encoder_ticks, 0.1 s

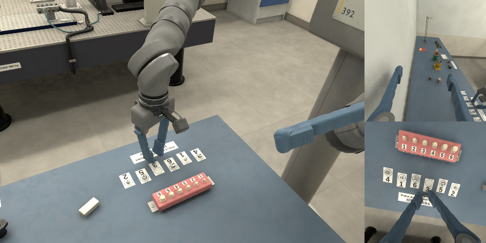R joints 85 11 -106 55 -109 86 -91, 653 -77 29, 0 0 -100, 94 35 0, 16. L joints 44 -13 25 122 140 125 103, 646 304 345, 90 -11 -41, -14 -99 -5, 124. Camera 865 368 558, -42 -64 -65, -86 50 6
3012,2169,838,2677,803,3030,1009,16,2546,1901,2336,3441,3642,3468,3219,124

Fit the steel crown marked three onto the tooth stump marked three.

3013,2168,835,2676,807,3028,973,16,2546,1901,2336,3441,3642,3468,3219,124
